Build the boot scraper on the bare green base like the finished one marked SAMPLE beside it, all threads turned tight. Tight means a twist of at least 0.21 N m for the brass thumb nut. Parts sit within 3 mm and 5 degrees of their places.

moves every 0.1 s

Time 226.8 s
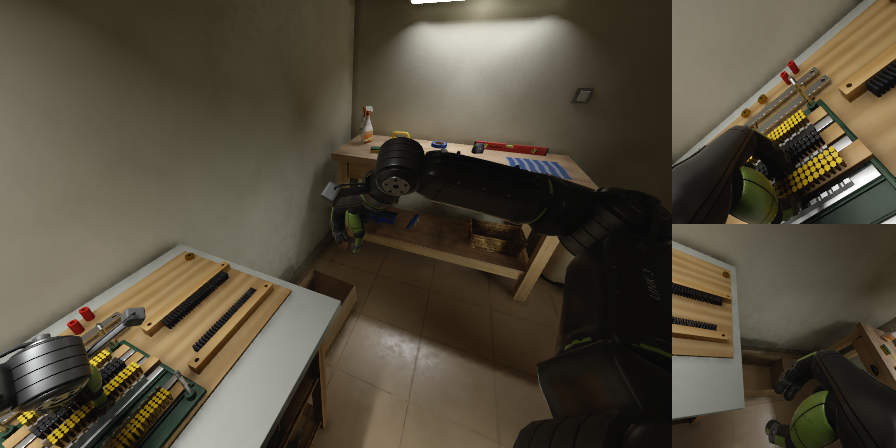C533 R506581360500600499450501587030t515524624i524569625m506569625r490540566l479539559e593546323 L391627307500600499591500459020t515473624i523438626m506439625r490460566l479461560e377553234

Lt501487497i500507498m500502498r500500498l500500497
L500496499t501483496i499508498m500505498r500500497l501500497
L500484499t501485496r500500497
L500472498501500501500i499508497m500506498r500500497l501499498
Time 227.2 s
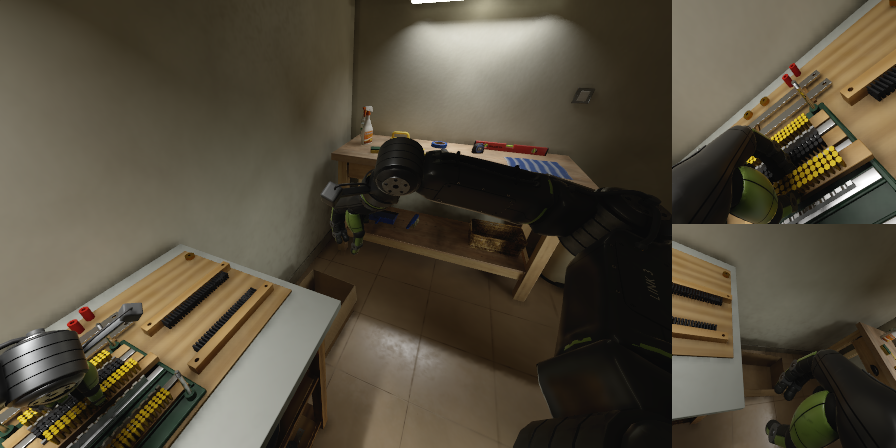C533 R506581360500600499450501587030t515524624i524569625m506569625r490540566l479539559e593546323 L391622307499600500591500459017t515470624i523439626m506438625r490460563l479461557e377552234

L502470495504499503500t501487496i499509497r500500497l501499498
L504476492506499506500l500500498
L504490491506499507500r500500497l500500498e501495500
L503501492505500506500
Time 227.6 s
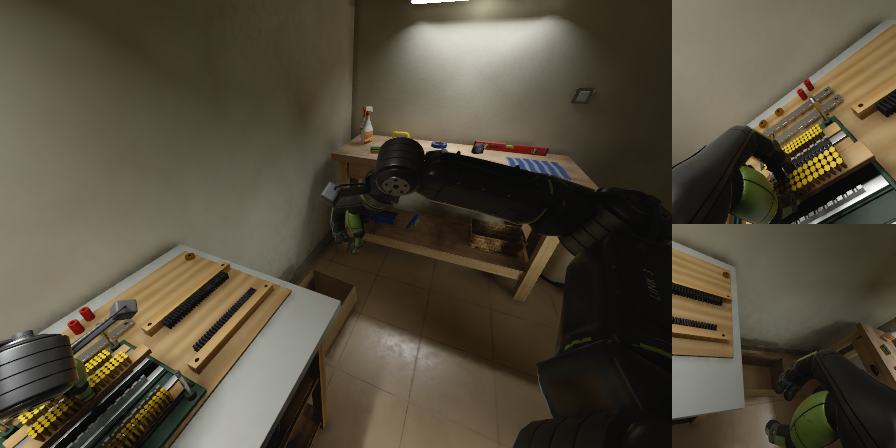C533 R506581360500600499450501587030t515524624i524569625m506569625r490540566l479539559e593546323 L392615304491599508591511460016t515470624i524439625m506438625r490460560l479460554e376548232

L502503496503500504500t502486496r500499497l500499498
L501502498
hold
Lr500499499l500499498
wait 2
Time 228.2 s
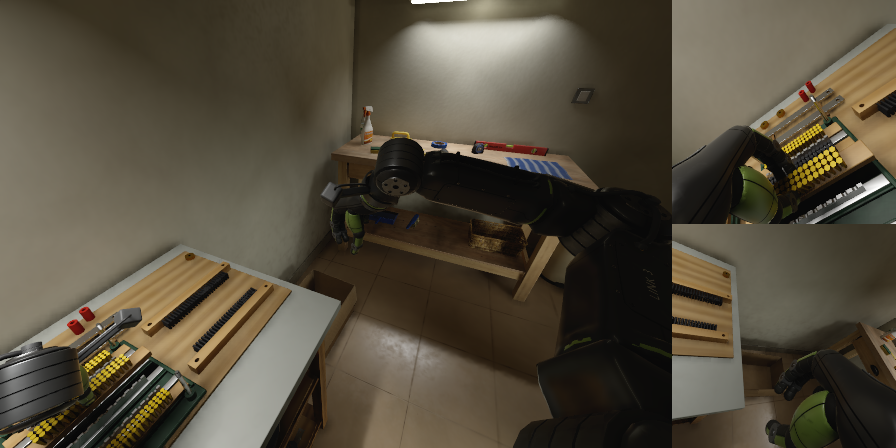C533 R506581360500600499450501587030t515524624i524569625m506569625r490540566l479539559e593546323 L393616304488599509591514460016t515470624i524439625m506438625r490459557l478459551e376549232

L500503499500499500500r499499499
L499511500500498499500
L498517501501498499500
L499518500
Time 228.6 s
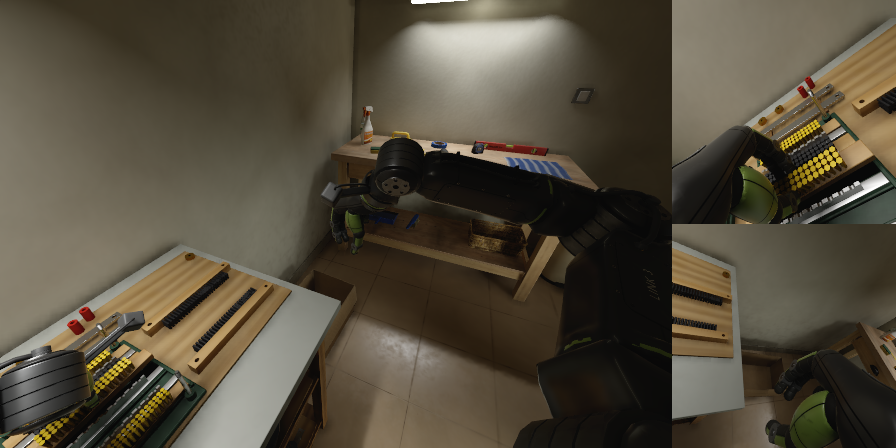C533 R506581360500600499450501587030t515524624i524569625m506569625r490540566l479539559e593546323 L392621304489599509592514463016t515470624i524439625m506438625r490458556l478458551e376551233

L500513499
L500508499
L501504497
L502501494
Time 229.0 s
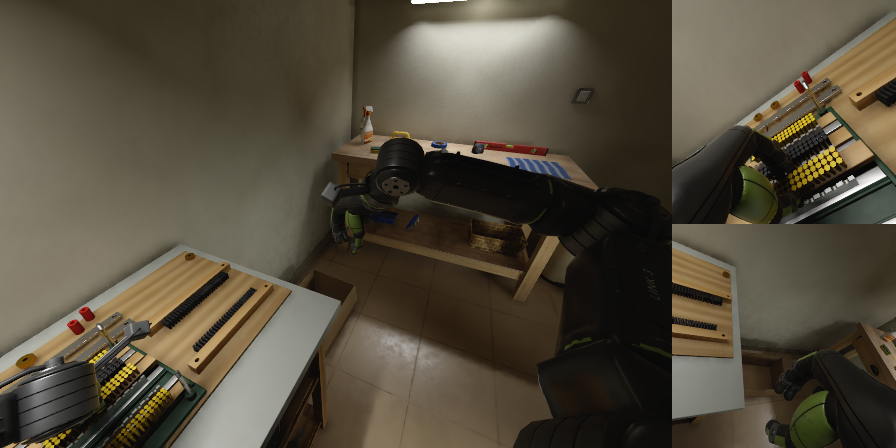C533 R506581360500600499450501587030t515524624i524569625m506569625r490540566l479539559e593546323 L393626304489599510592514463016t515470624i524439625m506438625r490458556l478458551e377554234

L501501494498500500500
L500502499495500500500
L499502501494500498500
L498500501495500495500e501494502
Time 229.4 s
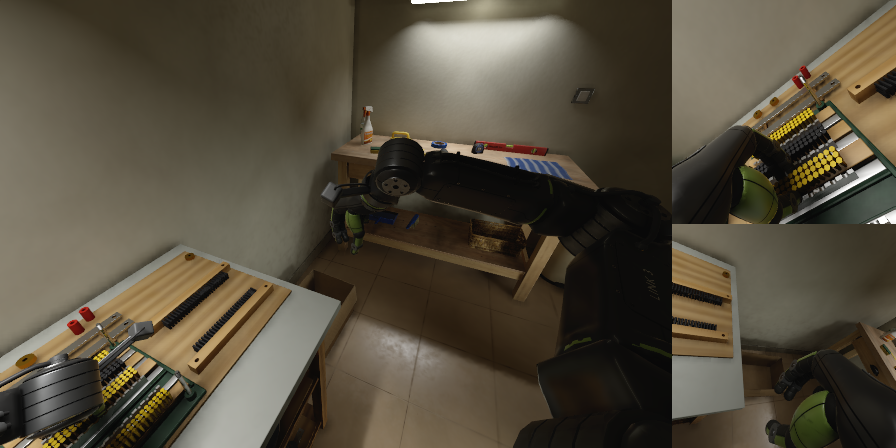C533 R506581360500600499450501587030t515524624i524569625m506569625r490540566l479539559e593546323 L393627304490599504592511462016t515470624i524439625m507438625r490458556l478458551e377554235

L497499501497500494500t503486496r500499500
L498500501499500496500
L499500500499500498500
L500499499500500499500
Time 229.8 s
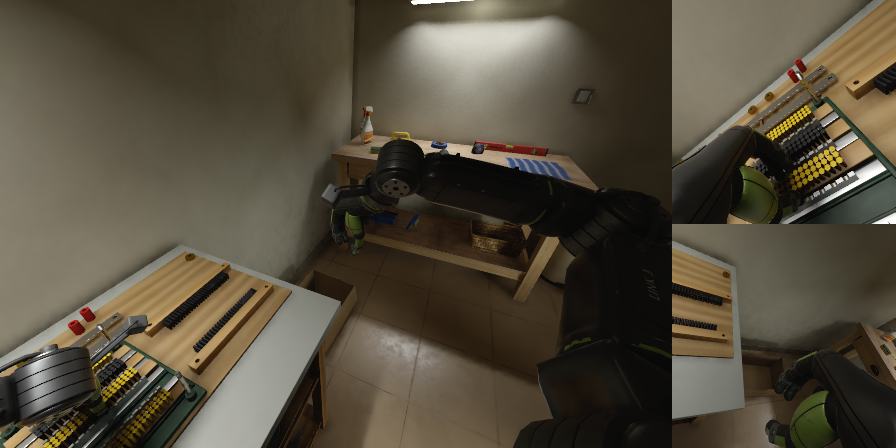C533 R506581360500600499450501587030t515524624i524569625m506569625r490540566l479539559e593546323 L392628304496600501592504462016t516470624i524439625m507438625r490457556l478458551e377553234

hold
hold
L501499499
hold
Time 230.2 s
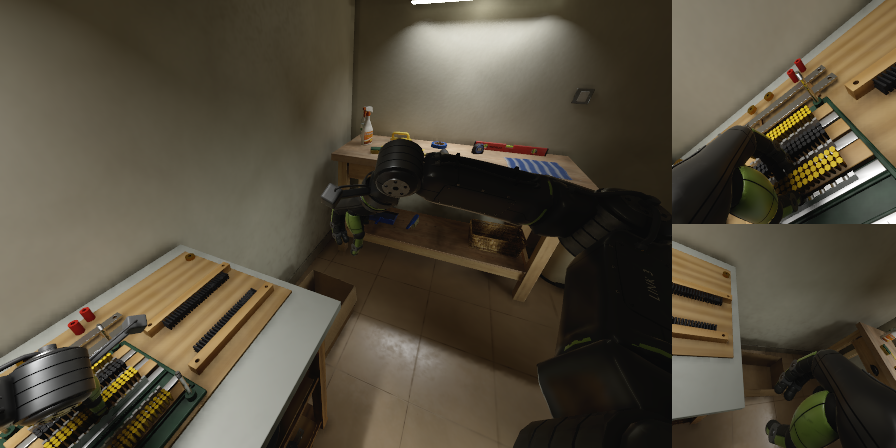C533 R506581360500600499450501587030t515524624i524569625m506569625r490540566l479539559e593546323 L392628304496600501592504462016t516470624i524439625m507438625r490457556l478458551e377553234

L501500499
hold
L501499498
hold
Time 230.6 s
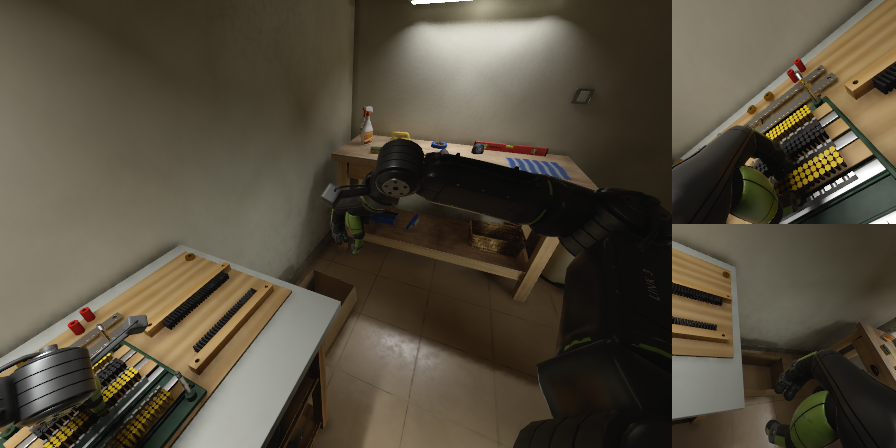C533 R506581360500600499450501587030t515524624i524569625m506569625r490540566l479539559e593546323 L392628304496600501592504462016t516470624i524439625m507438625r490457556l478458551e377553234

hold
L501499499
L501499500
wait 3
Lt501493498i499504499m500503499
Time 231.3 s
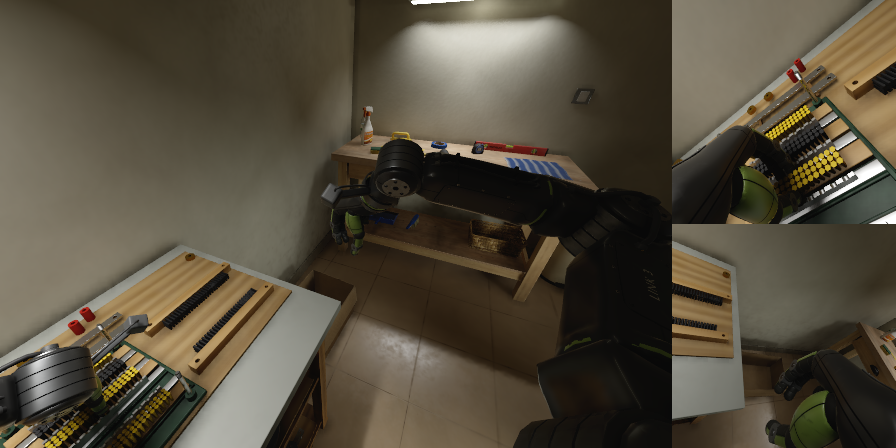C533 R506581360500600499450501587030t515524624i524569625m506569625r490540566l479539559e593546323 L392628304496600501592504462016t516470624i524439625m507438625r490457556l478458551e377553234

Lt500501500i500501500m500501500
Lt500502500i500498500m500498500
L500497498t500504500i500496500m500496500
L494485494t500506500i500491500m500492500r500501502l500501501
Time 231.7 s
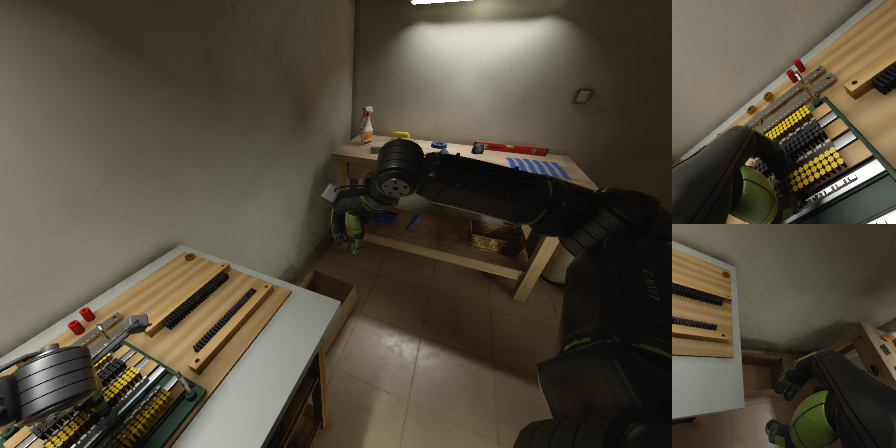C533 R506581360500600499450501587030t515524624i524569625m506569625r490540566l479539559e593546323 L392627304497600501592504462021t516472624i524437626m507436625r490457556l478458551e377553234

L485474488r500501504l501502505
L473474479t500502500i500496500m500496500l500501504
L463480471500500499500r500501506l501502504
L458484468l501501504e492494450
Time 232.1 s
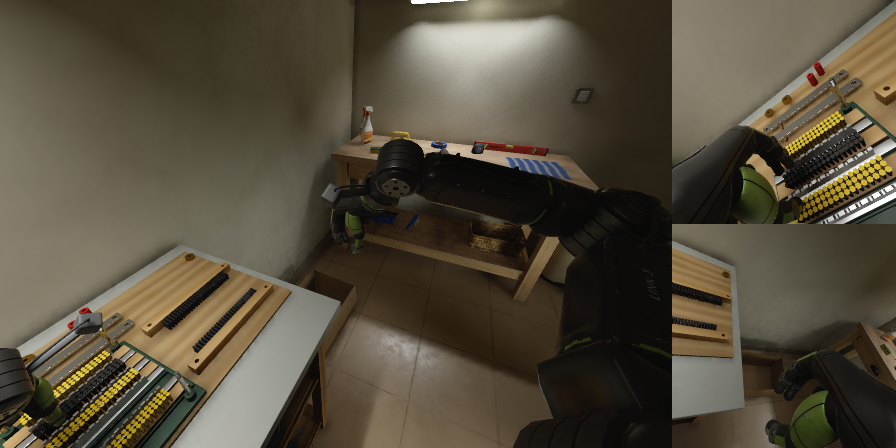C533 R506581360500600499450501587030t515524624i524569625m506569625r490540566l479539559e593546323 L381618296497600501592503462032t516477624i524430626m507430625r490459561l478460555e373550219

L458485468r500501505l501501504
L458484469r500500502
L459484470500500499500r500500502
L458484469l500500501
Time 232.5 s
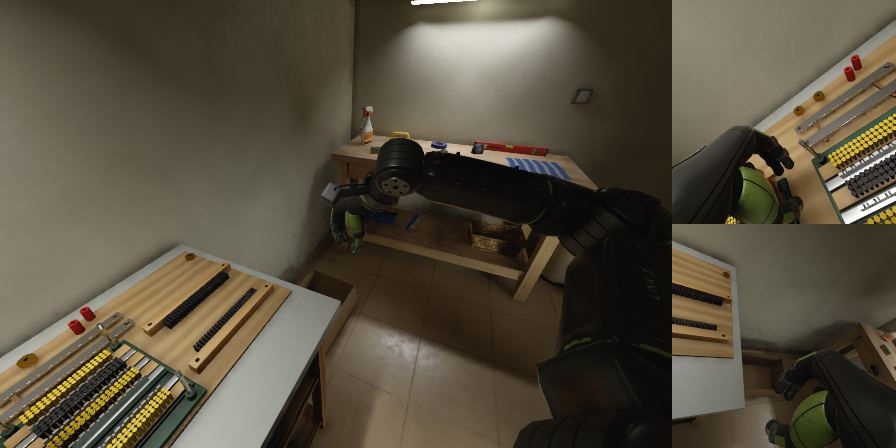C533 R506581360500600499450501587030t515524624i524569625m506569625r490540566l479539559e593546323 L365612285498600501592502462032t516477624i524430626m507430625r490460565l479461559e372549198

L458486468t499500500
L458492468
L458500468
L460509470500501500500
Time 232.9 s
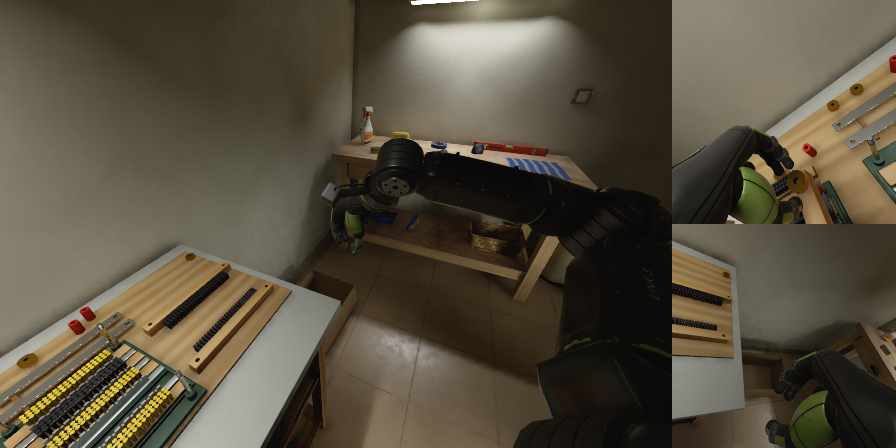C533 R506581360500600499450501587030t515524624i524569625m506569625r490540566l479539559e593546323 L344608269499600501592501462032t515477624i524430626m507430625r490459566l478461560e375553182

L461519471
L466529474500500500500
L471535477
L477532482500500500500
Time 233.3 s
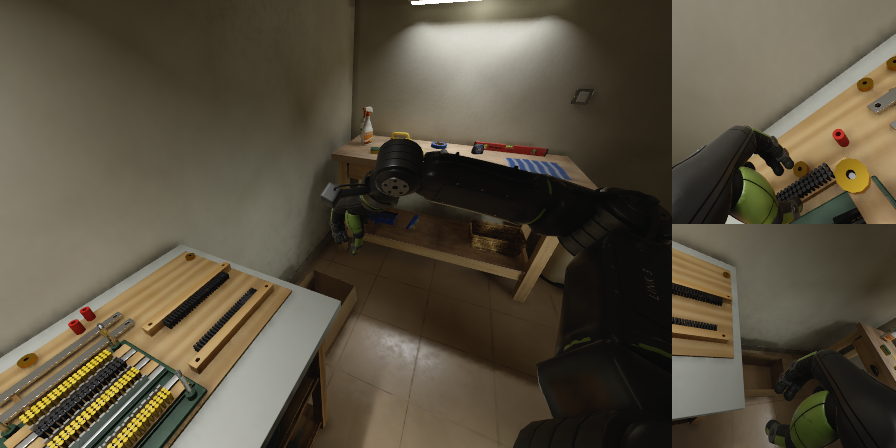C533 R506581360500600499450501587030t515524624i524569625m506569625r490540566l479539559e593546323 L328620257500600500592500461032t515477624i524430626m507430625r490459566l478461560e377556177

L483526486
L492513493
hold
hold
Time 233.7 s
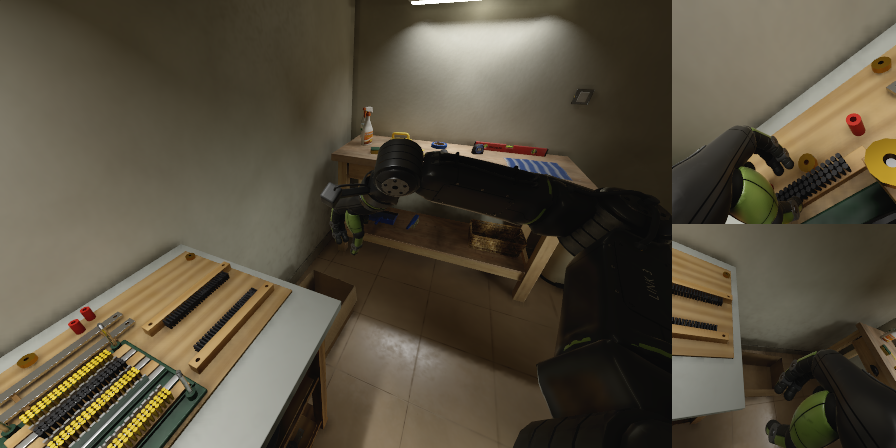C533 R506581360500600499450501587030t515524624i524569625m506569625r490540566l479539559e593546323 L324628254500600500592500461032t515477624i524430626m507430625r490459566l478461560e377557177

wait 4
L502499500
hold
hold
hold
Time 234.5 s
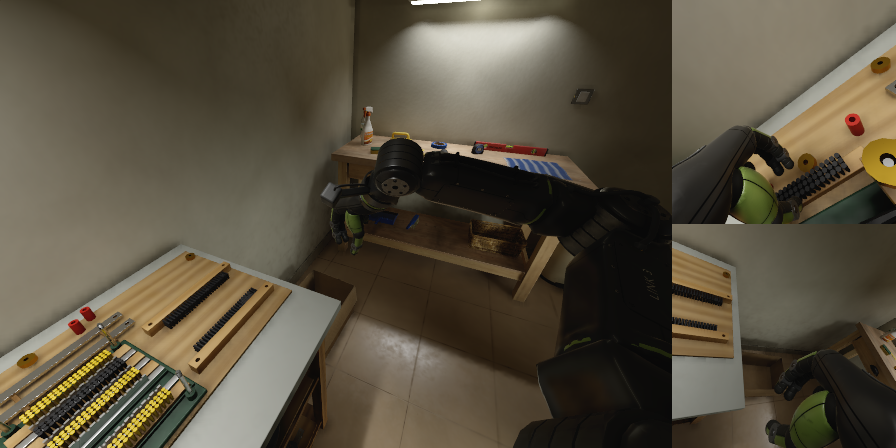C533 R506581360500600499450501587030t515524624i524569625m506569625r490540566l479539559e593546323 L324628254500600500592500461032t515477624i524430626m507430625r490459566l478461560e377557177

L502503500499500500500
L503508500
L502510500e497498505
L501509499e498498504
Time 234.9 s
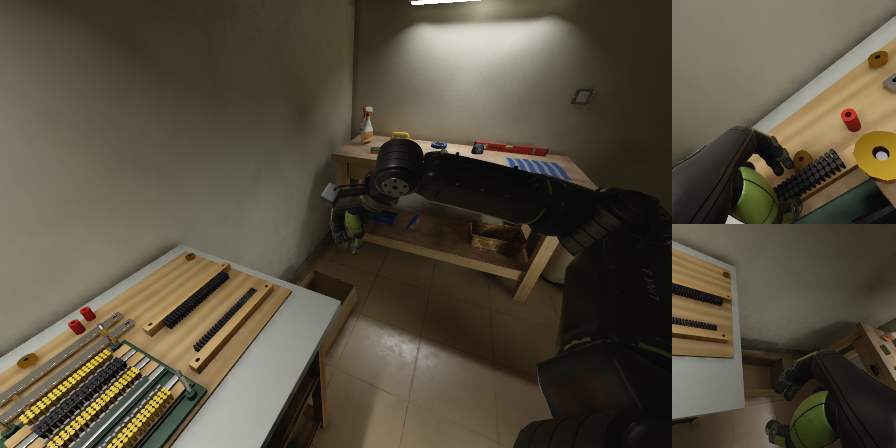C533 R506581360500600499450501587030t515524624i524569625m506569625r490540566l479539559e593546323 L324630254500600499592499461032t515477624i524430626m507430625r490459566l478461560e376557178

L501504500e499499502
L501501499e499501501
Le499500500
hold
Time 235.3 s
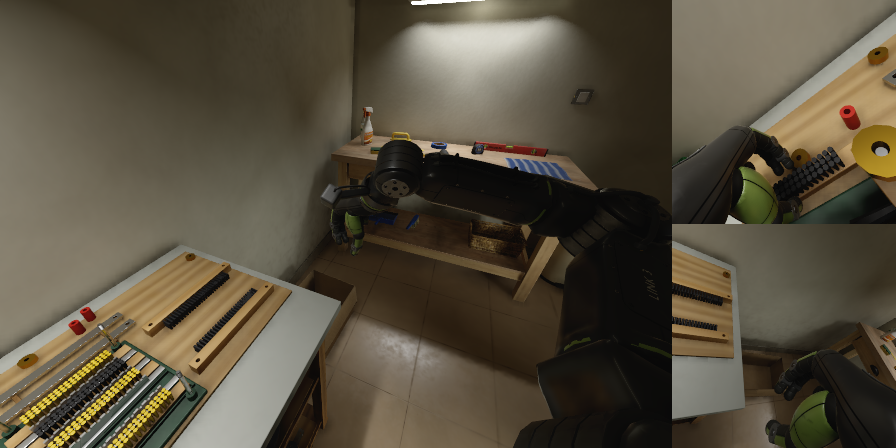C533 R506581360500600499450501587030t515524624i524569625m506569625r490540566l479539559e593547323 L324633254500600499592500461032t515477624i524430626m507430625r490459566l478461560e376557179

hold
Lt500495500i500506500m500505500
hold
Li500506500m500505500
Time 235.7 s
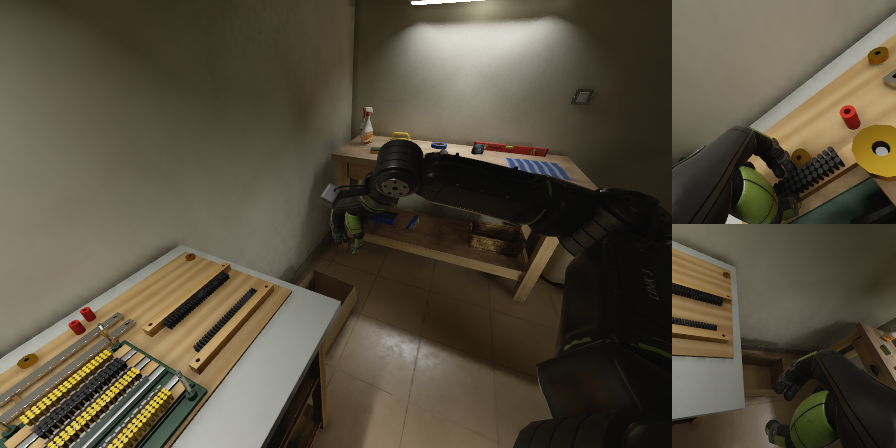C533 R506581360500600499450501587030t515524624i524569625m506569625r490540566l479539559e593546323 L324633254500600499592500461023t515473624i524435626m507434625r490459566l478461560e376557179

Lt500496500i500506500m500505500
Lt500496500i500506500m500505500
Lt500499500i500502499m500505500
Li499503499m500501500
Lt501492498i499505499m499502499r500500499l500499499
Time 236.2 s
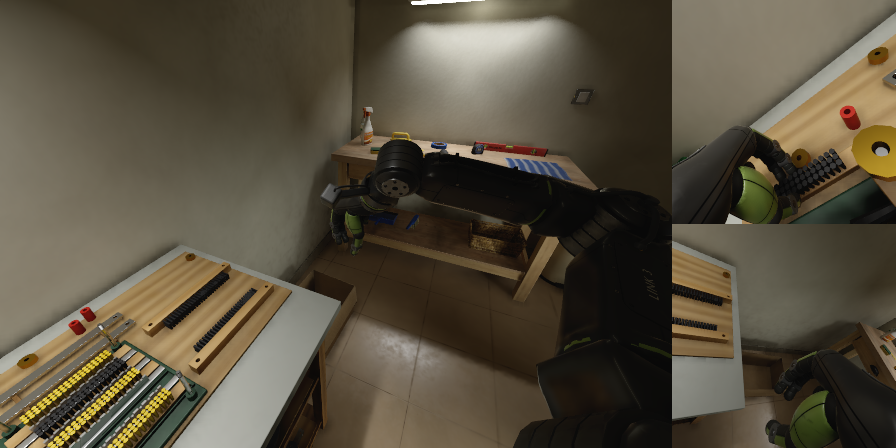C533 R506581360500600499450501587030t515524624i524569625m506569625r490540566l479539559e593546323 L324633254500600499592500461019t515472625i524439626m507438626r490459566l478461560e376557179

Lt501486496i499507498m499504497r500500497l501500497
Lt502484495i499508497m499506497l501499497
L501496500r500500497
L501483500t502485496i498509498r500500497l501499497
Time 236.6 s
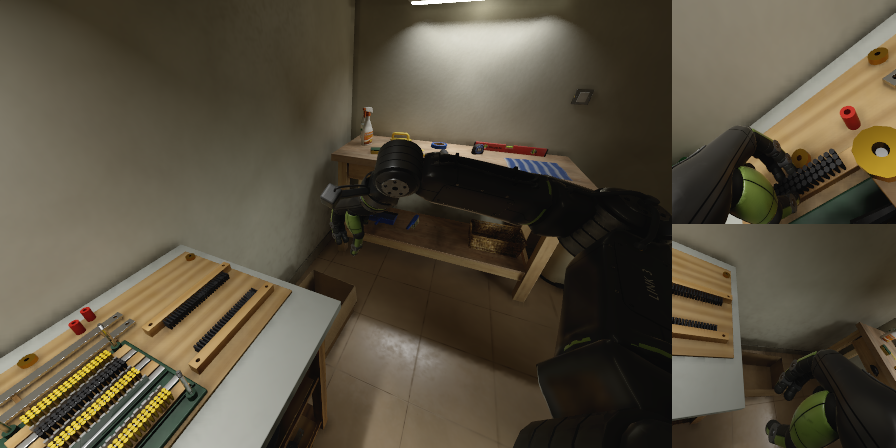C533 R506581360500600499450501587030t515524624i524569625m506569625r490540566l479539559e593546323 L324632254500600499592499461016t515470624i524439625m506438625r490459563l479460556e376557179

L502467500
L503455500i498509497r500500497l500500498
L504449501r500500497l500500498
L505448501
